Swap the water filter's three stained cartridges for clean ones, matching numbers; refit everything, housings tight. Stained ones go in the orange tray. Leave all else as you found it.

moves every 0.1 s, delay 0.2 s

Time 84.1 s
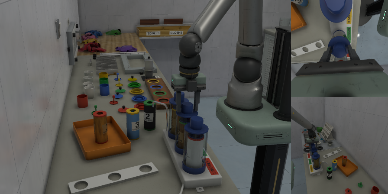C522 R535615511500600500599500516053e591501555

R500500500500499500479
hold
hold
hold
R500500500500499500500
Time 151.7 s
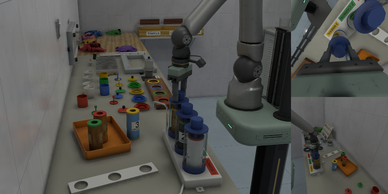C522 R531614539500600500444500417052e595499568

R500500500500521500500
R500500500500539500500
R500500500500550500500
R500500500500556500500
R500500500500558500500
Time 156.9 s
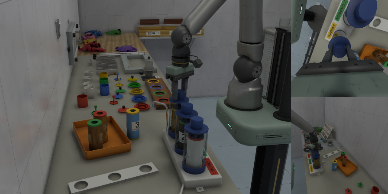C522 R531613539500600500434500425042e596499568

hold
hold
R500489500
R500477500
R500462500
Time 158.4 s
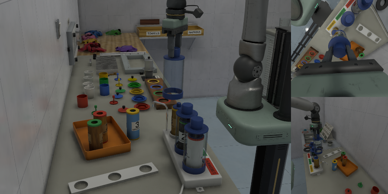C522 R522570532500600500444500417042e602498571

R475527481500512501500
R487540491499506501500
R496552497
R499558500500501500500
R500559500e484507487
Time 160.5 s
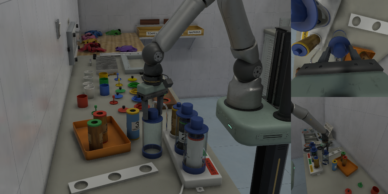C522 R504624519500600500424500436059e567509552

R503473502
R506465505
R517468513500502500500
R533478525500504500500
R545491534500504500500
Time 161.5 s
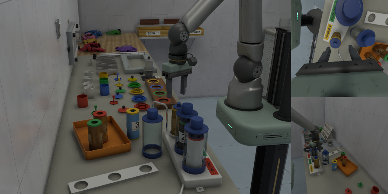C522 R529612537500600499419499442059e594499568

R501517501
R500508500
hold
hold
hold
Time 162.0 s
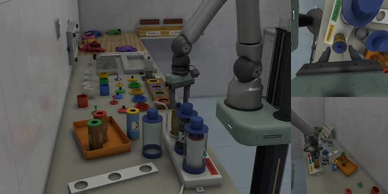C522 R531622539500600500418500442059e590500566

R499500500500500500460
R500500500500500500460
R500500500500500500467
hold
hold
hold
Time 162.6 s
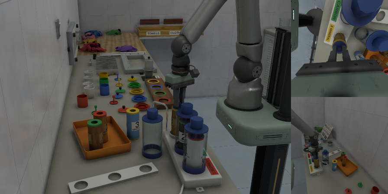C522 R531622539500600500418500442017e590500566

R500496500
R500489500
R497480501501501500500
R492473502501502500500
R478475505500504500500
R459482509500507500500
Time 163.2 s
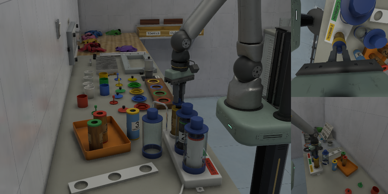C522 R529614539500600501418500443017e594499568

R446492511500509500500
R442503512500509500500
R443512513500509501500
R445518512500509501500
R454519510500508501500e458517488
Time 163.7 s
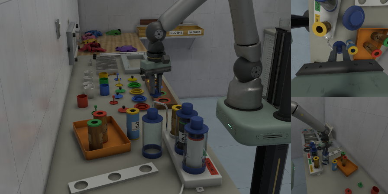C522 R502612545501600500410501457017e575504563

R467515507500506501500
R481509504500503501500
R492503502
hold
hold
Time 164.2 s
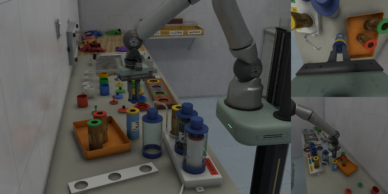C522 R486618548500600500406500465017e561510559

hold
R499506504
R498513508
R498520507
R499522504
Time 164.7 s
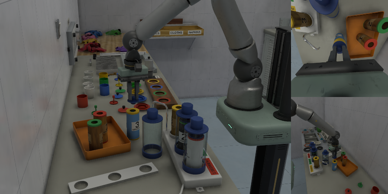C522 R485620549500600500406500465017e560510559

R500520502
R500515501
R500513500
R500511499
R500509500
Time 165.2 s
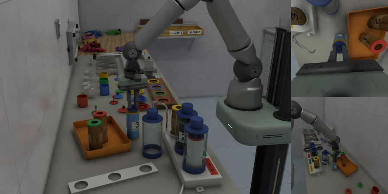C522 R485630551500600500406500465017e554514559

R500506500
R500504500
R500502500
R500501500
hold
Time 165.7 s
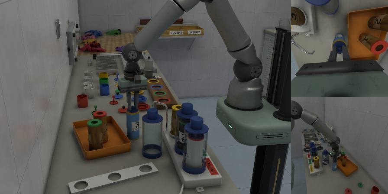C522 R485631551500600500406500465017e554514559

hold
R500501500500501499540
R500501500500501499540
R500501499500500500540
R501500499500500500518
R501500500500500500500
R500500500
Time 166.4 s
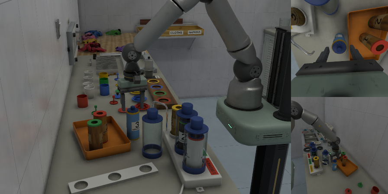C522 R485631551500600500406500466074e554514559

R500494500
R500483500
R506475498
R517472495
R533474491
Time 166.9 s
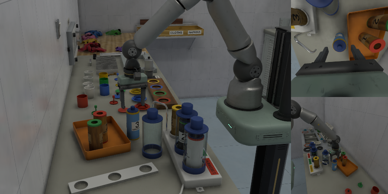C522 R485626551500600500406500466074e556513559

R548479487
R558485484
R560490484
R558498485
R556508485
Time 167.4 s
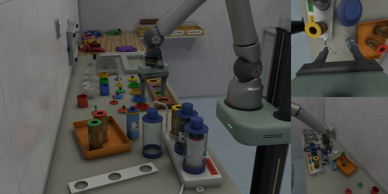C522 R512614544500600500406500466074e582501564

R543519488
R523530493
R508533498
R502527500
R501517500
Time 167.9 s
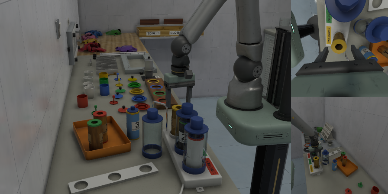C522 R530624539500600500406500466074e589500565

hold
R500501500
hold
hold
R499500500500500500470
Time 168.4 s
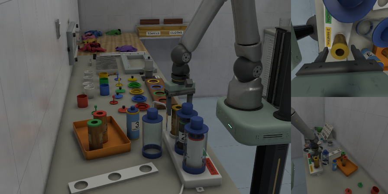C522 R531630539500600500406500466074e583501562

hold
hold
hold
R500496500
R500488500
R500477500
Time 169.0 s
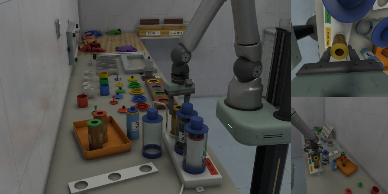C522 R531630539500600500406500466053e583501562

R500467500
R494459499500506500500
R482446498500516500500
R472445498500525500500
R465454498500531500500
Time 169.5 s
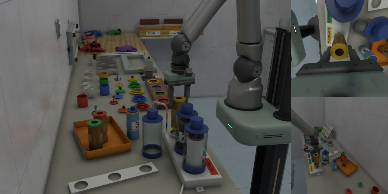C522 R529614539500600500404500472053e594499568

R457467499500538500500
R446482500500547500500
R439496499500554501500e455512478
R437506498500556501500
R439512493500556501500
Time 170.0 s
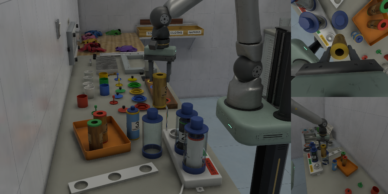C522 R508596538501600500406501534053e586500565

R440519490500555500500
R448529487500548500500
R461541486500537501500
R476550488500525501500
R487558492500515501500
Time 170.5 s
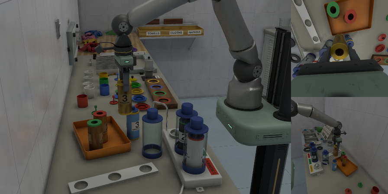C522 R476604534501600500480500598053e558513550

R493557495500508501500
R497547498500504500500
R499533499
R500519499
R501509499
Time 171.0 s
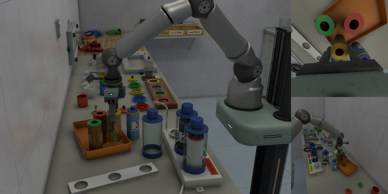C522 R468634530500600500509500600053e543528541

R501502500
hold
hold
hold
R500501500500500500521
hold
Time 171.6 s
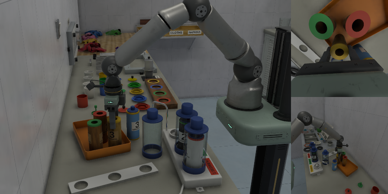C522 R468638529500600500508500600053e542529541

hold
hold
R501498500
R500491500
R500481501
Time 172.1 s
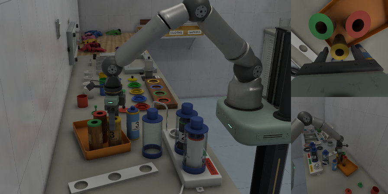C522 R468638529500600500508500600074e542529541

R502471502
R505467506e516485504
R514472518
R525482531
R530492538
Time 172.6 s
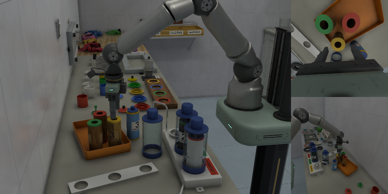C522 R471624533500600500508500600074e549521544

R530500537
R524504529
R516504520
R508502510
hold
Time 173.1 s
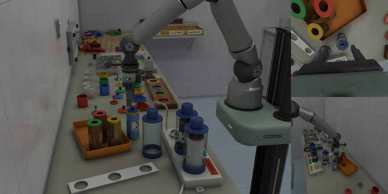C522 R484623550500600500508500600074e559513553

hold
hold
hold
R500508500
R500517500
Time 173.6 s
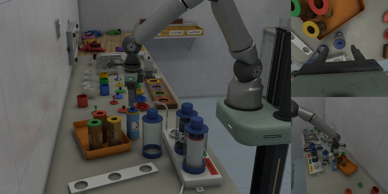C522 R485623551500600500508500600074e559512553

R499526500
R499531500
R500528500
R501520500
R501510500
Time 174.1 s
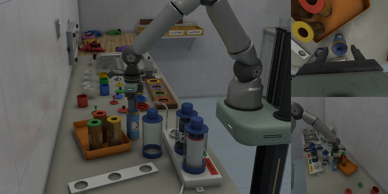C522 R485637551500600500508500600074e552517551

R500503500
hold
hold
R500499500500500500470
hold
R500500500
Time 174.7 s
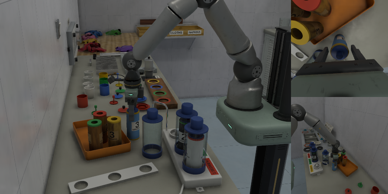C522 R485639551500600500508500600073e551518551

hold
R500495500
R500485500
R505475498500501500500
R514470495500503500500
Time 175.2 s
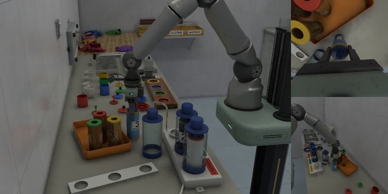C522 R485637551500600500508500600053e551518551

R528470488500504500500
R540471482500507500500
R548476478500508500500
R552483476500509500500
R555490480500509499500
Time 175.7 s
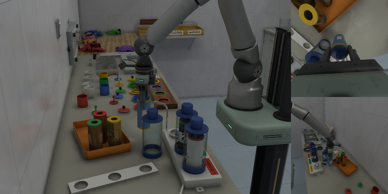C522 R502621544499600500518500598053e572506554

R556495487500509499500
R549499495500508500500
R536501501500506500500
R521501503500503499500
R508500502
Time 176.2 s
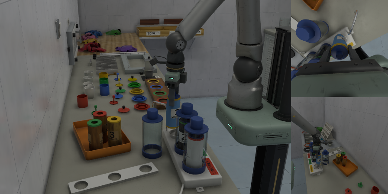C522 R528619539499600500533500594053e591500564

hold
hold
R500507500
R500514500
R499516500
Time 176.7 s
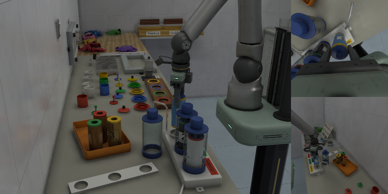C522 R531619539500600500534500594053e592499565

R499514500
R500514500
R500516500
R500517500
R500516501
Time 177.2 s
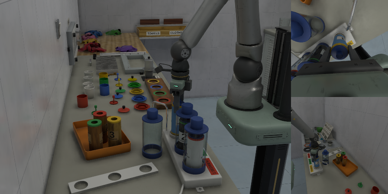C522 R530627539500600500534500594053e587501560

R500511501
R500506501
R500503500
R500500500
hold
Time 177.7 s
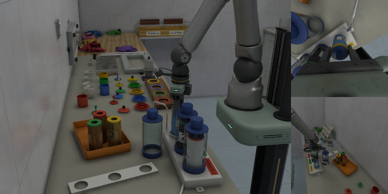C522 R531631539500600500534500594053e584502558

hold
R500500500500500500518
hold
hold
hold
R500499500
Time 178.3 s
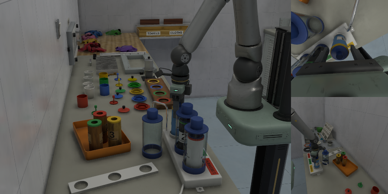C522 R531631539500600500534500594071e584502558

R500491500
R500481500
R500468500
R499461499500499500500
R491464494500491500500
R482473487500481500500
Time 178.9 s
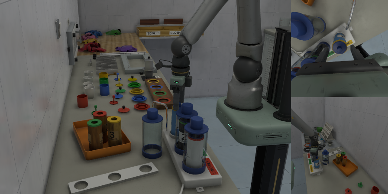C522 R530618539500600500533500594071e593499566

R469483477501469500500
R460491471501459500500
R457501468500457499500
R461507471500460500500e466513468
R471509478500469500500
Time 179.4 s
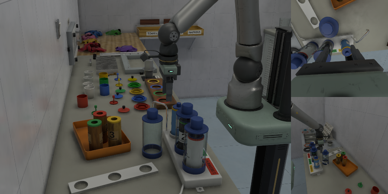C522 R513609526500600500473500596071e583502557

R482507485499479500500
R490504494499490501500
R497501499500497501500
hold
hold
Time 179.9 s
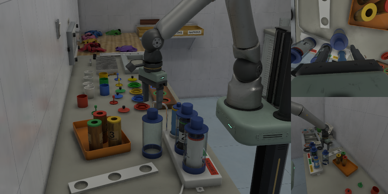C522 R504612519500600500442500582071e575506549

R500511500
R501522499
R500527499
R501525500
R501515500
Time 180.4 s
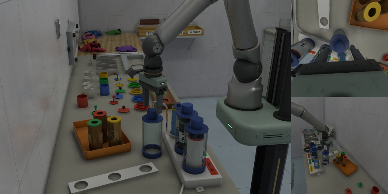C522 R504620519500600500442500582071e572508547

R500505500
hold
hold
R500500500500500500461
hold
hold
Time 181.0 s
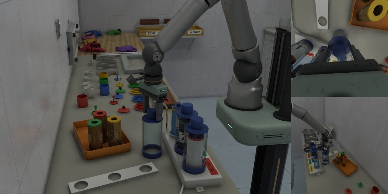C522 R504624519500600500442500582071e570509546

hold
R500498500
R500489500
R500477500
R502460501500497500500
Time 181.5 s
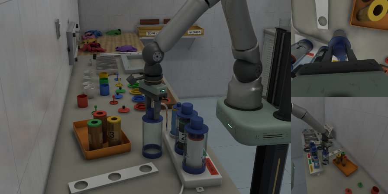C522 R504622519500600500442500582041e571508546

R503447502500495500500
R504440502500493500500
R504439503500490500500
R508444507500481500500
R515451511500469500500
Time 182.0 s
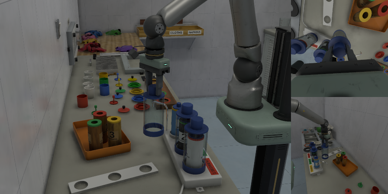C522 R506594520500600500434500575041e582502556

R521461516500457500500
R525471518500448500500
R526482520500445500500
R526491520500444500500
R526498519500444500500
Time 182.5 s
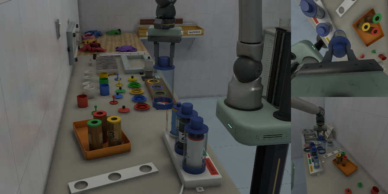C522 R517575529499600500400499502041e597499569

R526500519501445500500
R523501517501452500500e519502521
R518501513500462499500
R509500507500478499500
hold
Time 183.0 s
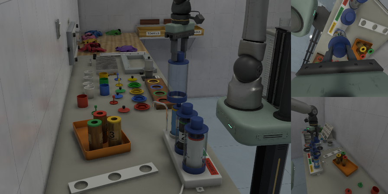C522 R530575539500600500439500420041e609499580

R500500500
hold
R500501500
R500510500
R500523500
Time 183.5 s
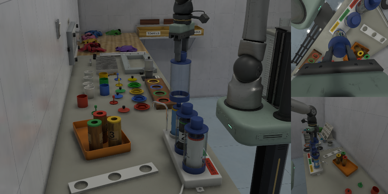C522 R531575539500600500444500417041e609499581

R500536499
R500545499
R500549500
R500549501
R500543500
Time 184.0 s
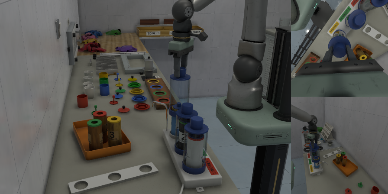C522 R531596539500600500444500417041e604498576

R500534500
R500523501
R500514500500503500500
R500507500500519500500
R500502500500537500500
